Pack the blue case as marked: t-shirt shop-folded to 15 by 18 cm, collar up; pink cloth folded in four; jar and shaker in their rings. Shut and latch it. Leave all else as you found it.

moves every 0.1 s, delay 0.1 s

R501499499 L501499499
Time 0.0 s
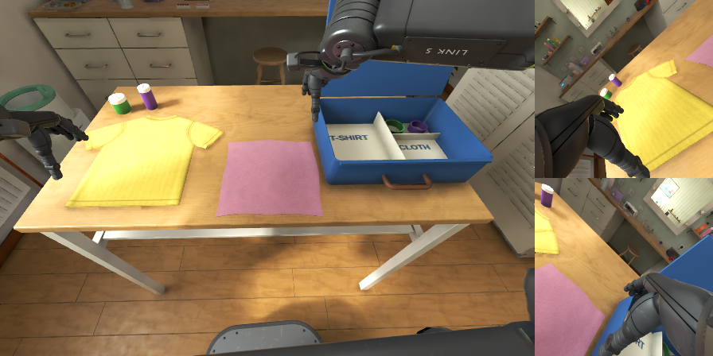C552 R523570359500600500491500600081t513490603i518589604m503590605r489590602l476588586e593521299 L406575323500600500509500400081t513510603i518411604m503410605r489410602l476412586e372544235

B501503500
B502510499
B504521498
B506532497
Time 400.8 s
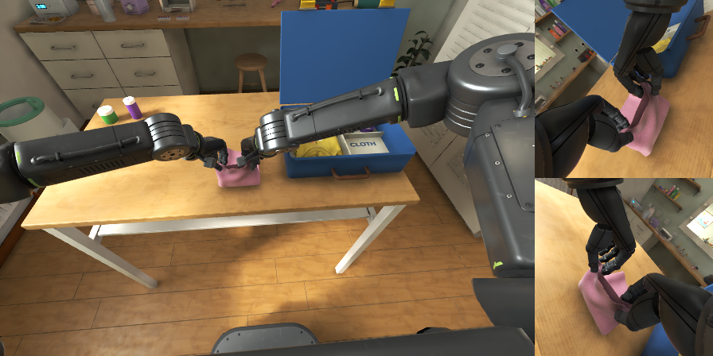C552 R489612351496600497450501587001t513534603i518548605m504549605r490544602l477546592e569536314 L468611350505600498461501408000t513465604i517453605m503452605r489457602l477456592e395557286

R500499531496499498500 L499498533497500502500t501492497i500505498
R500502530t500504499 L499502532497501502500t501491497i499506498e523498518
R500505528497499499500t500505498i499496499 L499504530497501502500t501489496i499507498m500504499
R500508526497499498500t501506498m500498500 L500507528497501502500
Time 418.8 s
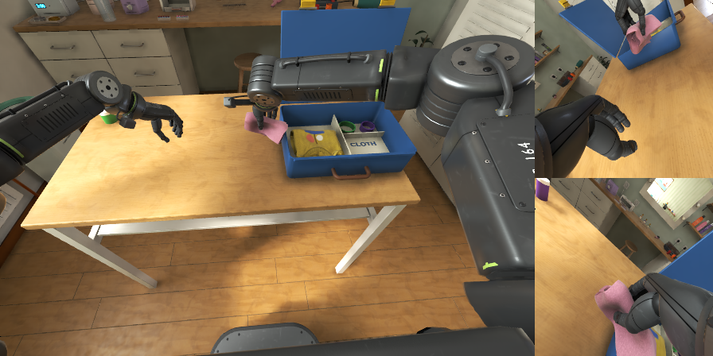C552 R496597374500600500493500600006t513532603i517551605m504550604r489547603l477547592e564537315 L431606372501600500428500431022t512478605i518444606m503444605r489443602l477441592e395559285

R541496505
R541497505
R541498505
R542498505
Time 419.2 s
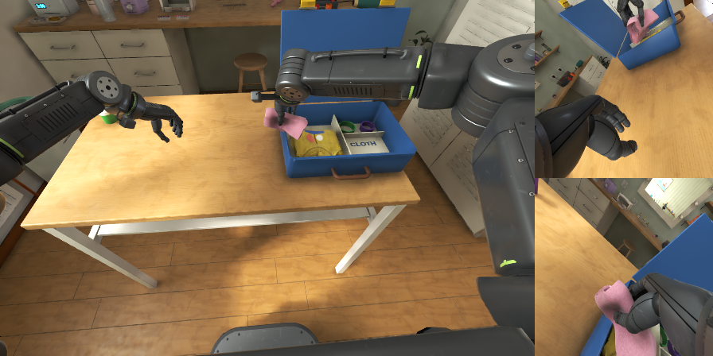C552 R510595376500600500492500600006t513532603i517551605m504550604r489547603l477547592e575536312 L431606372500600500428500431022t512478605i518444606m503444605r489443602l477441592e395559285

R542499504
R542500504e525500489
R542500504
R542500504
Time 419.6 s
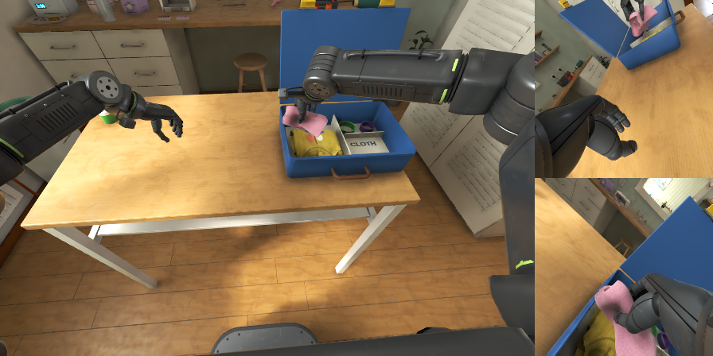C552 R523595379500600500492500600006t513532603i517551605m504550604r489547603l477547592e585536309 L431606372500600500428500431022t512478605i518444606m503444605r489443602l477441592e395559285

R542500503
R542501503
R542501504
R542501504
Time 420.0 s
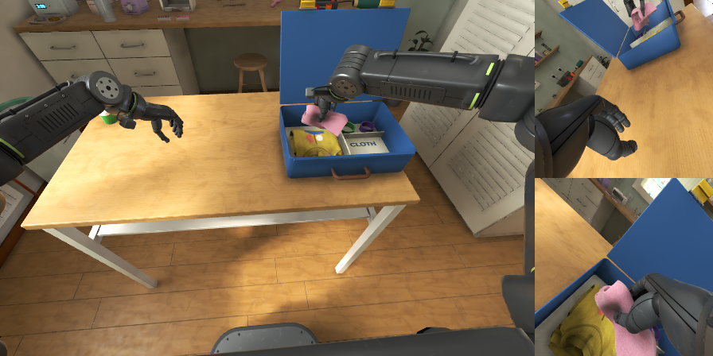C552 R537595380500600500492500600006t513532603i517551605m504550604r489547603l477547592e593537304 L431607372500600500428500431022t512478605i518444606m503444605r489443602l477441592e395559285

R541500504
R541500504e515503489
R540500504e514503489
R540501504e512502490
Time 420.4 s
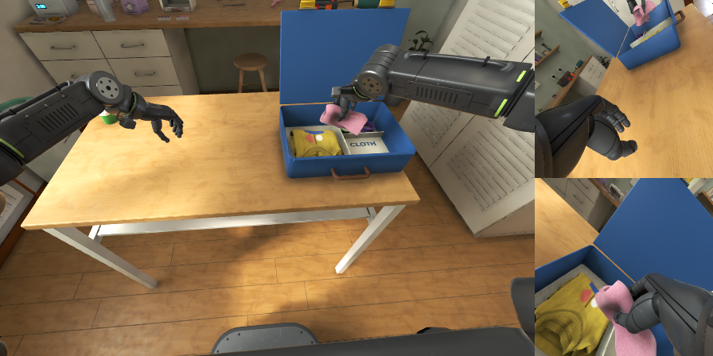C552 R551596382500600500492500600006t513532603i517551605m504550604r489547603l477547592e600539300 L431607372500600500428500431022t512478605i518444606m503444605r489443602l477441592e395559285

R539502503
R540504504
R541506505501500500500
R541511507
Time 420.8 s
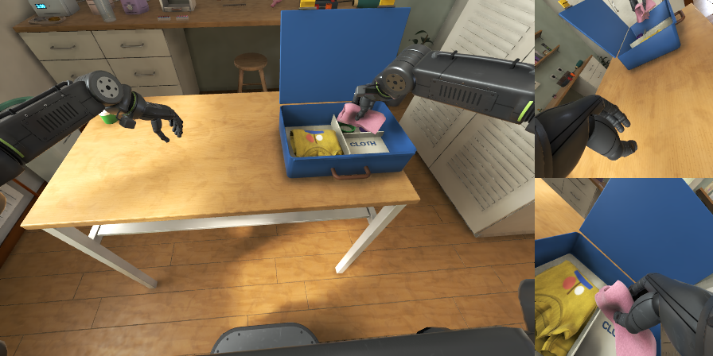C552 R565597384500600500492500600006t513532603i517551605m504550604r489547603l477547592e605540296 L431606372500600500428500431022t512478605i518444606m503444605r489443602l477441592e395559286

R540516507502500500500
R532521506
R522524505
R512526503
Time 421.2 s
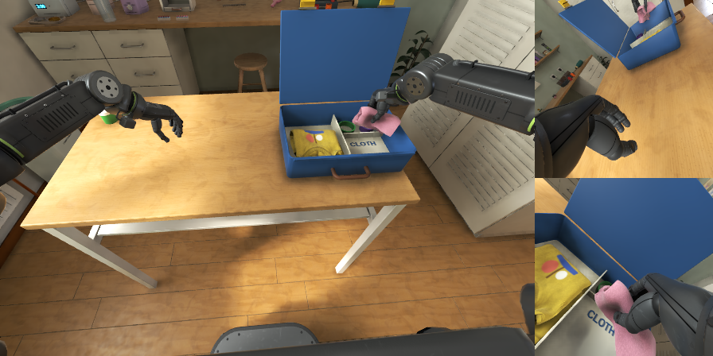C552 R578602387499600501492499600006t513532603i517551605m504550604r489547603l477547592e607544294 L431606372500600500428500431022t512478605i518444606m503444605r489443602l477441592e395559286

R505526502e494510507
R501523501e494507506
R500520500
R499515499
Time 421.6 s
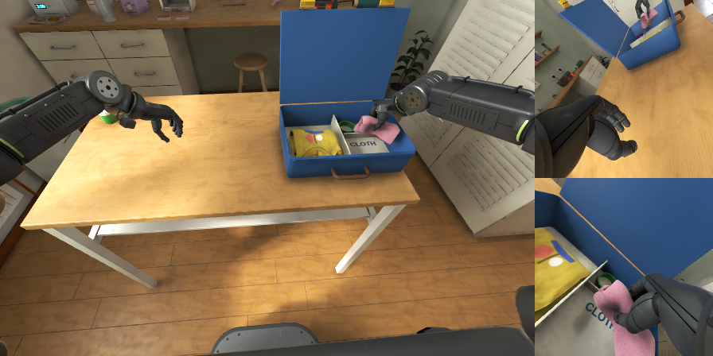C552 R581611388500600502492498600006t513532603i517551605m504550604r489547603l477547592e606548295 L431606372500600500428500431022t512478605i518444606m503444605r489443602l477441592e395559285

R499511499
hold
hold
hold
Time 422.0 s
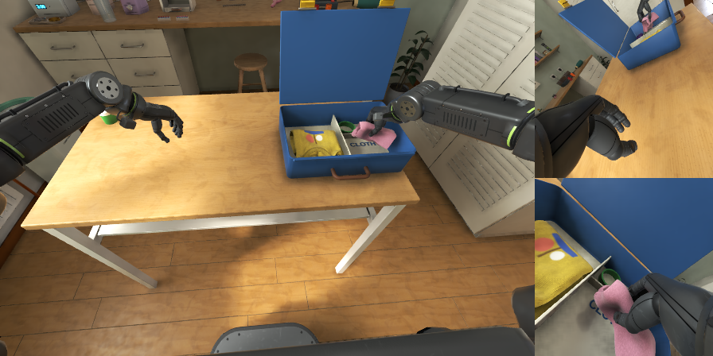C552 R581615389500600502492498600006t513532603i517551605m504550604r489547603l477547592e606549296 L431607372500600500428500431022t512478605i518444606m503444605r489443602l477441592e395559285

hold
hold
hold
R499499498
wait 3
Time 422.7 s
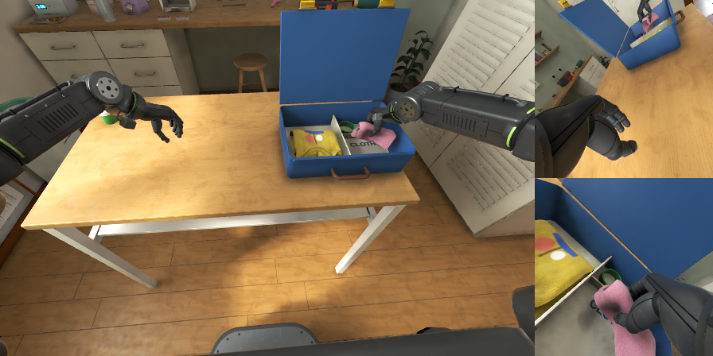C552 R580615388500600502492498600006t513532603i517551605m504550604r489547603l477547592e606550296 L431607372500600500428500431022t512478605i518444606m503444605r489443602l477441592e395559285

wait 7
R500500499
R499502499
R499505500
R499507500
R499509500
R498510499
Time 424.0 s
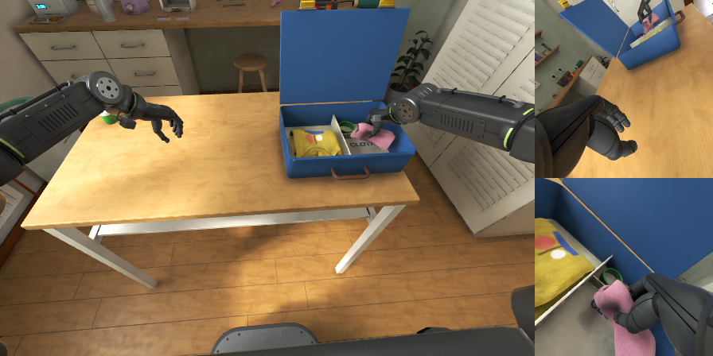C552 R580617389500600502492498600006t513532603i517551605m504550604r489547603l477547592e605550296 L431607372500600500428500431022t512478605i518444606m503444605r489443602l477441592e395559286

R498510499
R498510498
R499509497
R499509494
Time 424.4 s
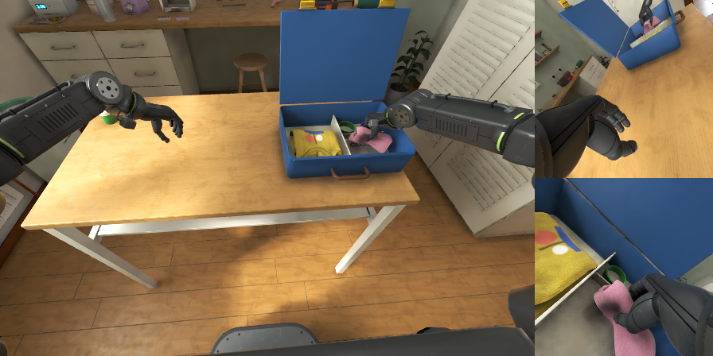C552 R580621389500600502492498600006t513532603i517551605m504550604r489547603l477547592e604552297 L431607372500600500428500431022t512478605i518444606m503444605r489443602l477441592e395559285

R500509492
R500508490
R500508489
R500507489
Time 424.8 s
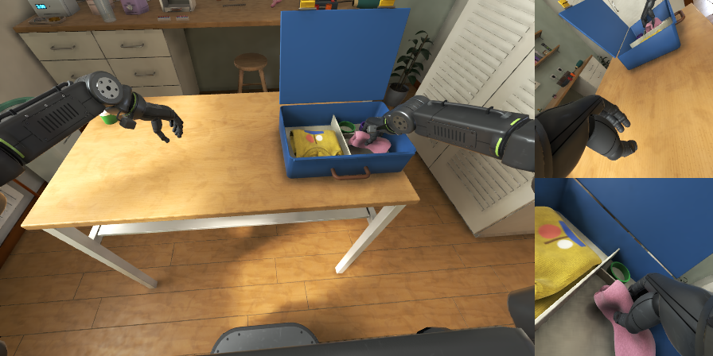C552 R580624387500600502492498600006t513532603i517551605m504550604r489547603l477547592e605553296 L431607372500600500428500431022t512478605i518444606m503444605r489443602l477441592e395559285

R501507489
R500506489
R501507490
R500506492
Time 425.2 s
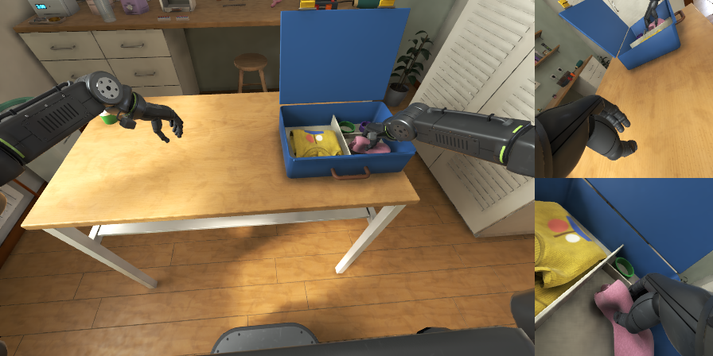C552 R580627384500600502492498600006t513532603i517551605m504550604r489547603l477547592e607554294 L431607372500600500428500431022t512478605i518444606m503444605r489443602l477441592e395559286

R500505494
R500504496
R500503497
hold
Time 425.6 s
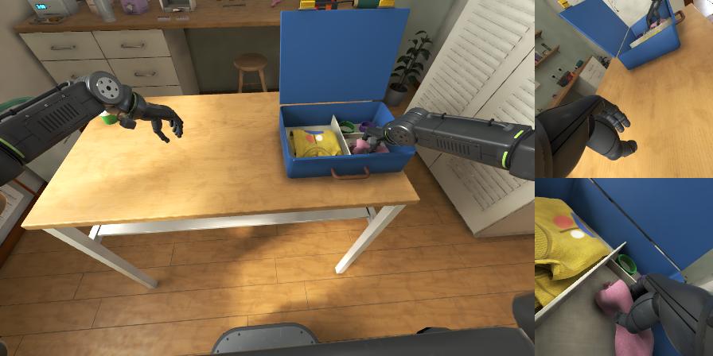C552 R580628382500600502492498600006t513532603i517551605m504550604r489547603l477547592e608554294 L431607372500600500428500431022t512478605i518444606m503444605r489443602l477441592e395559286

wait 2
Rt500506498i500494498m500499500r501500500l500502500
Rt500498500i501499499m500502500r500504500l500505500
Rt499493501i501503500m500504501r500507500
Rt499493501r500507500l500506500
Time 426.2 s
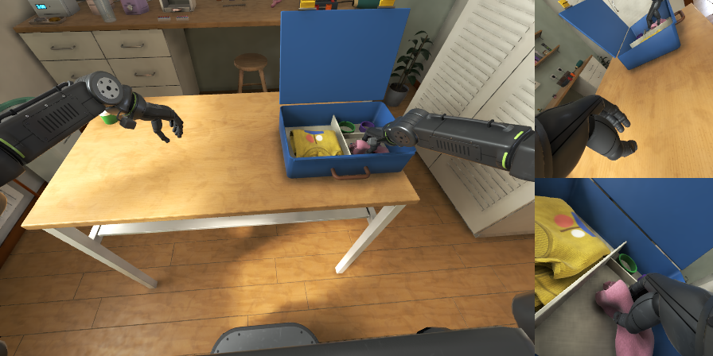C552 R580629382500600502492498600007t513531603i517551605m504551604r490548603l477549592e608555294 L431607372500600500428500431022t512478605i518444606m503444605r489443602l477441592e395559286

Rt499494501i500503500l500505500
Rt500496501i500505501m500504501r500503500l500506500
Rt500497500i500506500m500505500r500503500
Rm500505500
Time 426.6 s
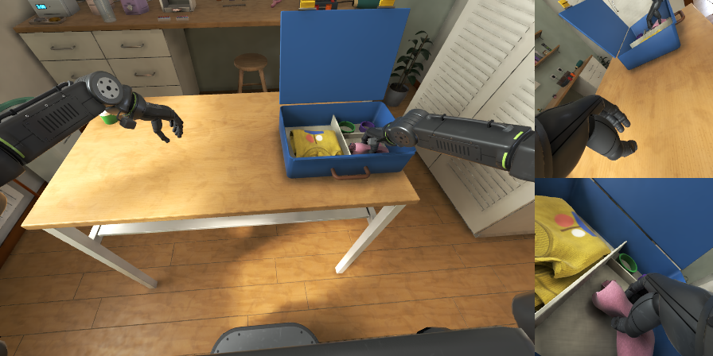C552 R580629382500600502492498600018t512524604i518554605m504554605r490555603l477556592e608555294 L431607372500600500428500431022t512478605i518444606m503444605r489443602l477441592e395559286

Ri500504500m499504501
Rt500497500i500505500m499506501r500503500l500503500
hold
Rt500496500i500505500m500506500r500503500l500504500
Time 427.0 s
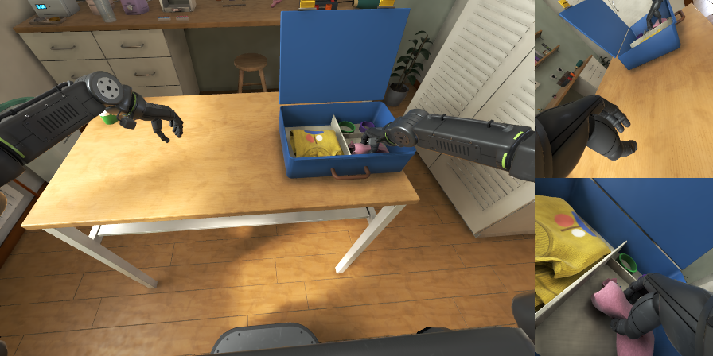C552 R580629382500600502492498600025t512521604i518559605m503558605r490558603l477559592e608555294 L431607372500600500428500431022t512478605i518444606m503444605r489443602l477441592e395559286

Rt500497500i500505500m500506500r500503500l499503500
Rt500496500i499505500m500506500r500503500l499504500
Rt500496500i499505500m501506500r500504500l500504500
Rt500496500i500505500m501506500r500504500l500504500
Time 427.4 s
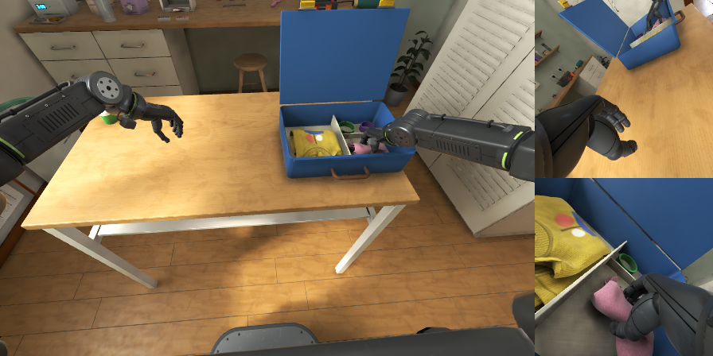C552 R580629382500600502492498600035t512517604i518565605m503565605r489562603l477564592e608555294 L431607372500600500428500431022t512478605i518444606m503444605r489443602l477441592e395559286

Rt500496500i500504500m501505500r500504500l500504500
Rt500496500i500504500m500505500r500504500l500504500
Rt501496500i500504500m500505500r500504500l500504500
Rt501496500i500504501m500505501r500504500l500504500
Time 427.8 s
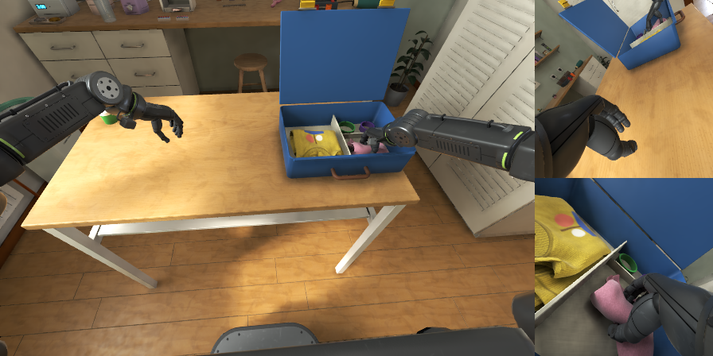C552 R580629382500600502492498600045t512513604i517570605m504571605r489567603l477569592e608555294 L431607372500600500428500431022t512478605i518444606m503444605r489443602l477441592e395559286

Rt500496500i500504501m500505501r500504500l500503500
Rt500496500i501504500r500504500l500503500
Rt500495500i501504500m500504500r500504500l500502499
Rt500495500i500504499m500505500r500504500l500503499
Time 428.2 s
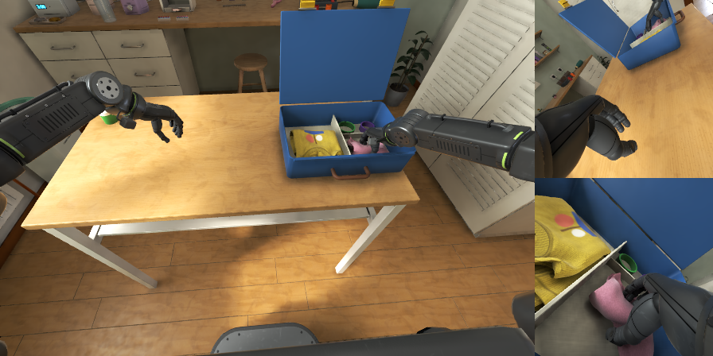C552 R580629382500600502492498600055t513508604i517576606m504576605r489572603l477574592e608555294 L431607372500600500428500431022t512478605i518444606m503444605r489443602l477441592e395559286

Rt500495500i500504500m500505500r500504500l500504499
Rt500496500i500504499m500505500r500504499l500505498
Rt500496500i500501500m500505500r500504499l500504498
Rt500496500m500504500r500504500l500504498
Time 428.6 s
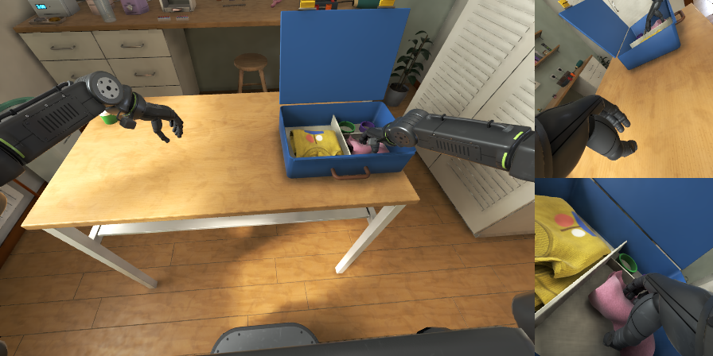C552 R580629382500600502492498600066t513502604i518581605m504581605r489577602l477577591e608555294 L431607372500600500428500431022t512478605i518444606m503444605r489443602l477441592e395559286

Rt500496500i500500501m500504500r500504500
Ri500501500l500503499
hold
Rt500497500i500502500m499503500r500503500l500502499
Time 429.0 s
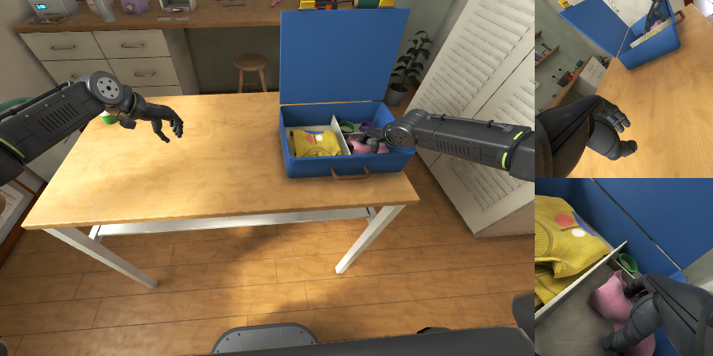C552 R580629382500600502492498600073t512497604i518582605m504585605r489582602l477582589e608555293 L431607372500600500428500431022t512478605i518444606m503444605r489443602l477441592e395559286

Ri500502500
hold
hold
Rt500497500i500503500m500502500r500503500l500502499
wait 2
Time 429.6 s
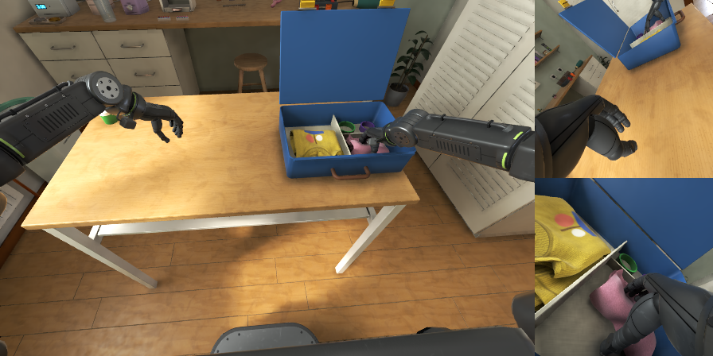C552 R580629382500600502492498600080t512494604i518585605m503587605r489585602l477584588e608555293 L431607372500600500428500431022t512478605i518444606m503444605r489443602l477441592e395559286

hold
Rt500498500i500501500m501502500r500502500l499502499
hold
hold
hold
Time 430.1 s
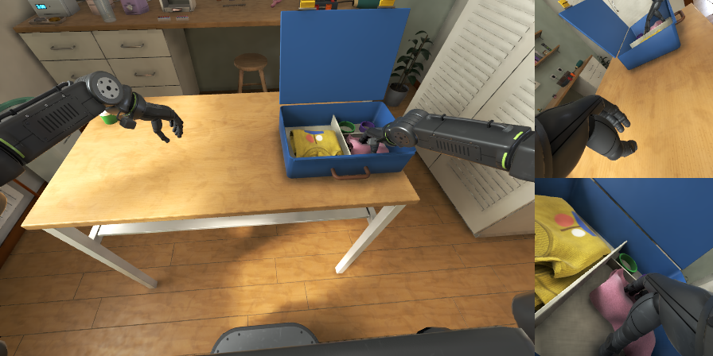C552 R580629382500600502492498600081t512490603i518587605m503590605r489589602l476587586e608555293 L431607372500600500428500431022t512478605i518444606m503444605r489443602l477441592e395559286

hold
Rm500500499
hold
Rm500499500
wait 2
R499495499t500502501i499500500m500497501r500499500l500499501
R498491500t500504501i500498500m500496500r500497500e498495503
R497487502i500499500m500499500r500494500l501495502e498494502
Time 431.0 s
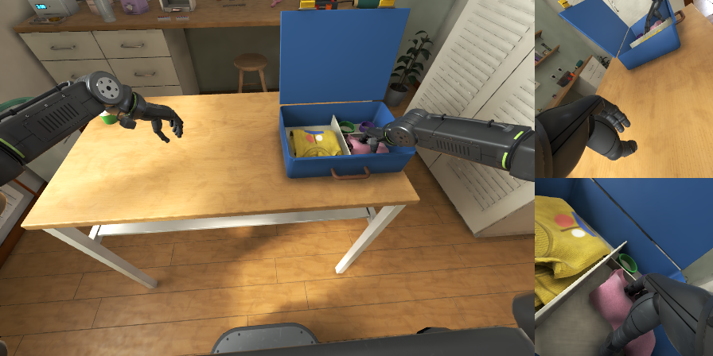C552 R580628382500600502492498600081t512491604i517587605m504588605r489588602l476587586e608555293 L431607372500600500428500431022t512478605i518444606m503444605r489443602l477441592e395559286

R497485503t500508502i500496501m500497500r500493500l501495503e497494504
R496486503t500504500i500496500m500495500r500497500l500498501e496494505
R495486503t500504500i500495500r500495500l499498501
R493489504m500495500r500496500l500497501
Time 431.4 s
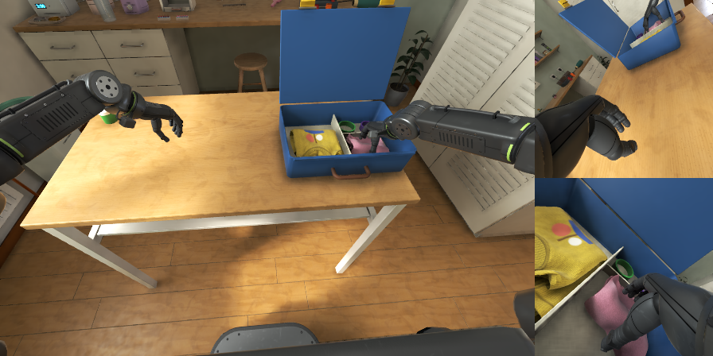C552 R579624383500600502492498600071t513498605i517581606m504583605r489582602l477582589e608552294 L431606372500600500428500431022t512478605i518444606m503444605r489443602l477441592e395559286

R492491505t500502499i500496499m500495500r500495500
R493494505t500503500i500496500m500495500r500495500l500498501
R493497505t500504500i500495500m500495500r500495500l500494502
R494499505t500505500i500494500m500495500r500495500
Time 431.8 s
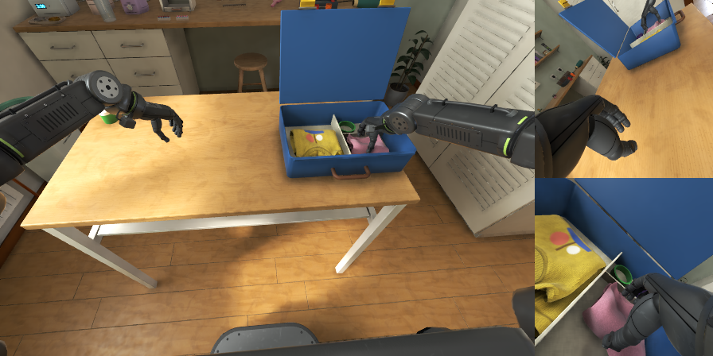C552 R577621385500600502492498600063t513501605i517576605m504577605r489575602l477578590e606551295 L431606372500600500428500431022t512478605i518444606m503444605r489443602l477441592e395559285

R495501505m500495500r500495500l500494501
R497503504t500504500i500495500m500495500r500496500l500497500
R497505502t500504500m500495500
R498508500t500501500i500499500m499500500r500498500l500499500
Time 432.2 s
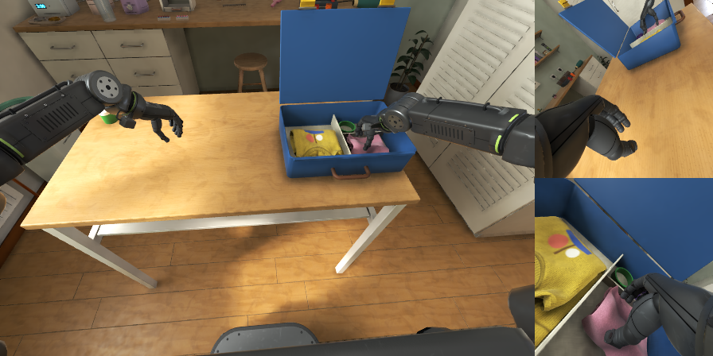C552 R575622387500600502492498600052t513506605i517570605m504571605r489570602l477571592e604551297 L431606372500600500428500431022t512478605i518444606m503444605r489443602l477441592e395559285

R499510499t500505500i500497500m500499500r500495500l500495500
R500511499t500502500i500499500m500499500r501500500l499500500
R500510499t500503500i500498500r500497500l500498500
R500509499t500501500i500501500r500502500l500503500
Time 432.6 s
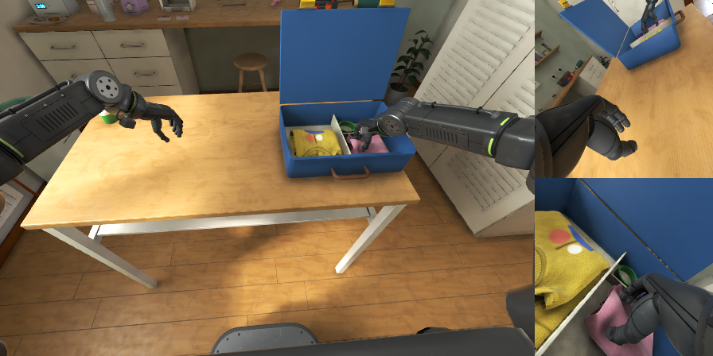C552 R575625387500600502492498600046t513510605i517568605m503569605r490567602l477569592e603553298 L431606372500600500428500431022t512478605i518444606m503444605r489443602l477441592e395559285

R500508499
R500506499
R500504499t500497500i500503500m500502500r500504500l500503500
R500502497
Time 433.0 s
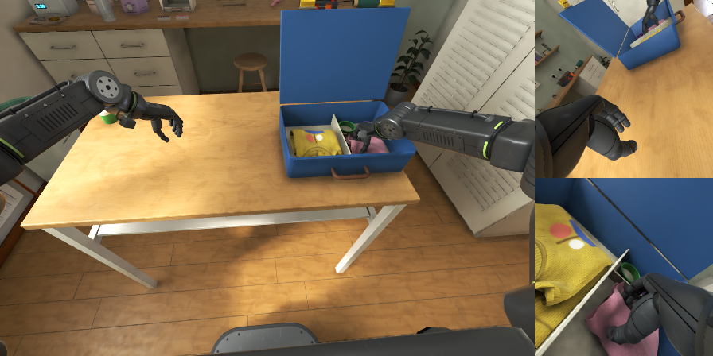C552 R575628387500600502492498600046t512510605i517569605m503569605r489569602l477571592e603554298 L431606372500600500428500431022t512478605i518444606m503444605r489443602l477441592e395559286

R500501496t500496500m500502500
R500500495t500494500i500504500m500504500r500503500l500502500
R500500495
R500500495t501493499i501506500m500506500r500504500l500504499
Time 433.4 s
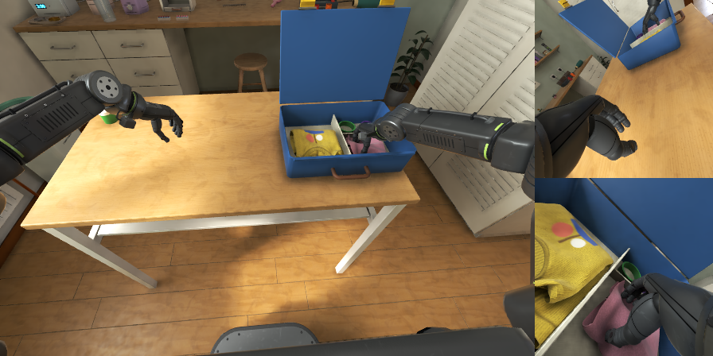C552 R575628386500600502492498600055t512505605i517572605m503573605r489573602l477575592e603554298 L431606372500600500428500431022t512478605i518444606m503444605r489443602l477441592e395559286

R500500495i501506500m500505500
R500500495t501493499i501508500m500508500r500505500l500504498
R500500495
R500499495t500493500i500507499m500507500r500505500l500504498
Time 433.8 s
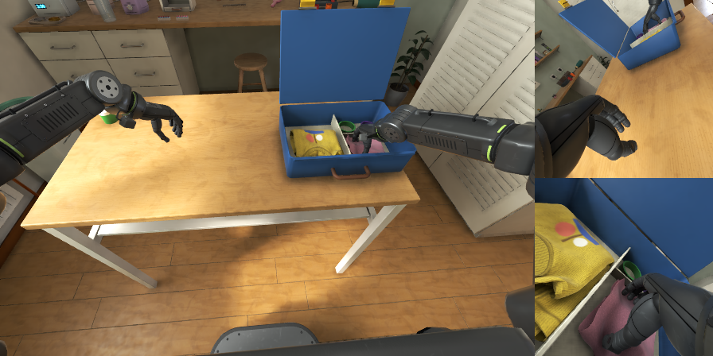C552 R575628385500600502492498600068t513499604i518580605m503580605r489578602l477578590e604554297 L431606372500600500428500431022t512478605i518444606m503444605r489443602l477441592e395559286

R500499495t500493500m500506500r500504500l500502499
R500500495t500493500i499506499m500507500r500505500l500502499
R500500496t500499500i500501500r500503500
R500499497t500503501i500498501l500501500
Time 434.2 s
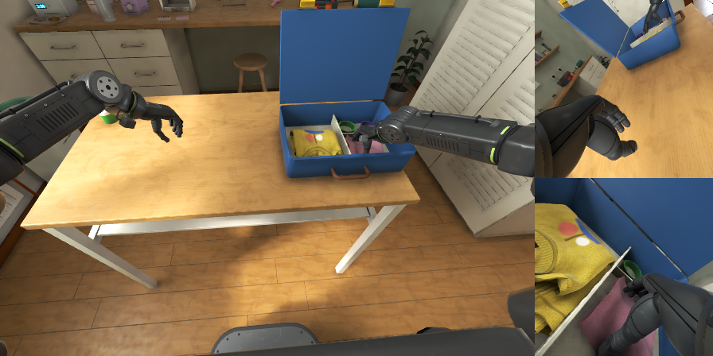C552 R575628384500600502492498600081t513490604i518587604m503587605r489583602l477581589e605554296 L431606372500600500428500431022t512478605i518444606m503444605r489443602l477441592e395559286

Rt500508502i500494501m500499500r500496500l500499501
Rt500512503i500492502m500496501
Rt500515502i500491502m500494501
hold
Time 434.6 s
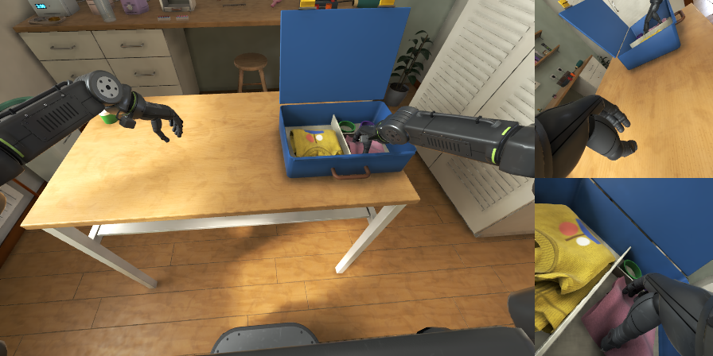C552 R575628383500600502492498600071t513500606i518581606m503585606r489580602l477581589e605554296 L431606372500600500428500431022t512478605i518444606m503444605r489443602l477441592e395559286

hold
Rr500499500l500499500
Rt500499500i500499500
Rt500496499i500501499m500500499r500499500
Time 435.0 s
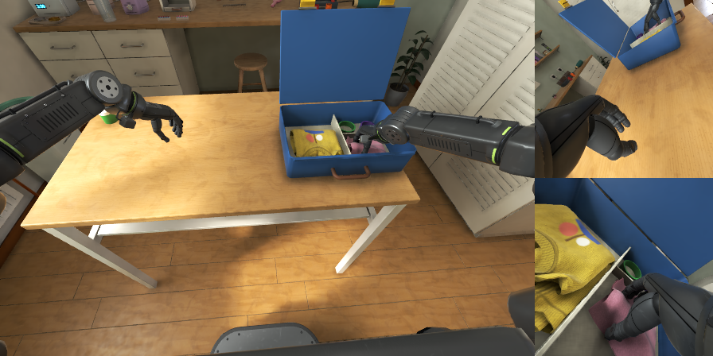C552 R575628383500600502492498600058t513509607i518577607m503582606r489579602l477580590e606554296 L431606372500600500428500431022t512478605i518444606m503444605r489443602l477441592e395559286

R500500499499500500500t500494499m500501499
R500499498498500500500i500501499l500499501
R500499497497500500500t500493499i500503500m500501500r500502500l500500501
R500498497t500491499i500505500m500502500r500505500l500503499
